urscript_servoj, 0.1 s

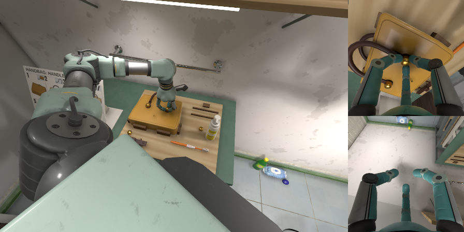R joints 75 65 -43 130 116 -115 6, 479 -299 424, 60 13 -79, -4 99 13, 38, tips 0 -27 147, 23 13 146, -23 13 146. L joints 54 66 -72 100 101 -92 149, 430 414 92, 0 0 -100, -4 -100 0, 18, tips 0 16 146, 15 -8 146, -15 -8 146. Torso joints 418. Base. Head 42 53. Camera 80 50 694, 44 40 -80, 67 -74 0
servoj([1.3111, 1.1333, -0.7547, 2.2702, 2.0201, -2.0143, 0.1123]) # right
rq_move(188) # right
set_thumb([0.000, -0.027, 0.147]) # right
set_index([0.023, 0.013, 0.146]) # right
set_middle([-0.023, 0.013, 0.146]) # right
servoj([0.9494, 1.1553, -1.2623, 1.7496, 1.7641, -1.6138, 2.6036]) # left
rq_move(222) # left
set_thumb([0.000, 0.016, 0.146]) # left
set_index([0.015, -0.008, 0.146]) # left
set_middle([-0.015, -0.008, 0.146]) # left
set_torso([0.418])
set_base([0.000, 0.000, 0.0000])
set_head([0.7358, 0.9242])

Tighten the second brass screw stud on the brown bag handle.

rq_move(187) # right
set_thumb([0.000, -0.028, 0.147]) # right
set_index([0.023, 0.013, 0.147]) # right
set_middle([-0.023, 0.014, 0.147]) # right
servoj([0.9456, 1.1543, -1.2562, 1.7491, 1.7659, -1.6188, 2.4825]) # left
rq_move(249) # left
set_thumb([0.000, 0.010, 0.143]) # left
set_index([0.005, -0.002, 0.141]) # left
set_middle([-0.005, -0.003, 0.141]) # left
set_base([0.000, 0.000, 0.0003])
set_head([0.7337, 0.9243])
